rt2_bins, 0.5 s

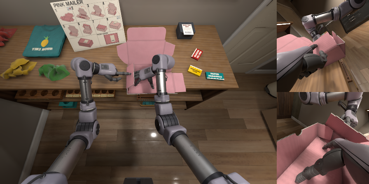R 538 -39 868, -8 5 -100, -5 100 5, 96, tips 53 -13 118, 26 107 124, 5 152 104, -20 144 98, -45 124 83. L 543 143 927, 5 -21 -98, -21 95 -22, 0, tips 42 -84 85, 31 -149 90, 5 -40 64, -11 -37 58, -27 -36 55. Base. Head 0 69. Camera 216 0 1526, 36 0 -93, 0 -100 0

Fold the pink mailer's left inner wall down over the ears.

0 128 128 128 128 128 128 0 126 127 128 128 128 128 128 128 128 127 130 125 128 128 128 133 124 123 137 130 126 255 128 128 128 128 133 134 128 128 128 128 128 128 128 128 128 128 128 128 128 128
